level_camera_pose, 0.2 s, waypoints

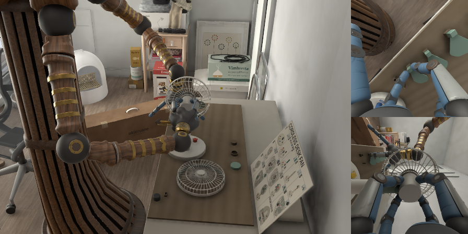R 47 829 1465, 10 0 100, 70 -71 -7, 50, tips 0 -33 178, 35 0 178, 0 36 177, -34 1 177. L 4 1064 1741, 0 100 1, 10 -1 99, 13, tips 0 18 177, 144 0 160, 0 -15 175, -145 0 159. Base. Camera 1886, 0 52 86, 100 0 0
R512707616510500600570429493050t500500500i500500500m500500500r500500500 L501766685500600501510499599013t500500500i500500500m500500500r500500500 B500500500

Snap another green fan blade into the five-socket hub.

R512707616510500599570429493035t500533480i453500469m501455471r545500470 L501766685500600501510499599019t500503502i502500498m500493504r499500499
